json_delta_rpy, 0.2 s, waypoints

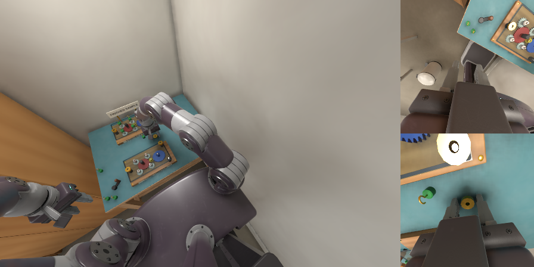R 533 -25 16, 1 0 -100, -5 -100 0, 39. L 248 292 248, 0 0 -100, 29 -96 0, 36. Base. Camera 0 -36 770, 44 -28 -85, -54 -84 0

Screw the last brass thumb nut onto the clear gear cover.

{"right": {"position": {"x": 0.1, "y": -0.2, "z": 0.0}, "grip": 0.01}, "left": {"position": {"x": 0.1, "y": 0.0, "z": 0.0}}, "base": {"forward": 0.2, "left": 0.0, "turn_left": 0.0}}
